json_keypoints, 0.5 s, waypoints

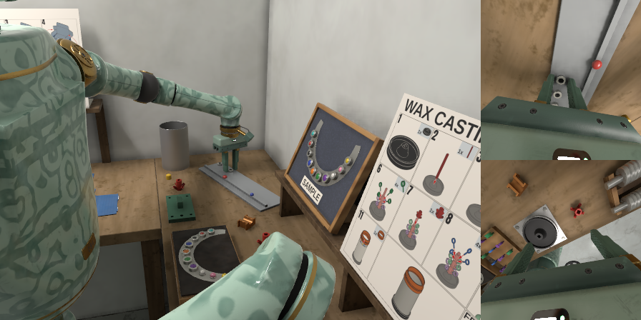R 456 -341 962, 0 0 -100, -7 -100 0, 110. L 403 631 845, 0 -1 -100, -84 -55 0, 27. Base. Camera 417 -593 1394, 2 92 -39, 100 -1 1
{"right": {"points": [456.2, -341.2, 1082.2, 461.0, -276.5, 962.1, 451.3, -406.1, 962.3]}, "left": {"points": [402.7, 631.3, 964.9, 383.2, 617.8, 845.0, 422.3, 643.5, 844.8]}, "base": [0.0, 0.0, 0.000]}

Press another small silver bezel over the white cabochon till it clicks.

{"right": {"points": [456.2, -341.4, 1082.1, 461.1, -276.7, 962.1, 451.3, -406.3, 962.2]}, "left": {"points": [402.5, 631.4, 963.2, 394.2, 625.3, 843.3, 411.0, 636.3, 843.2]}, "base": [0.1, 0.1, 0.000]}
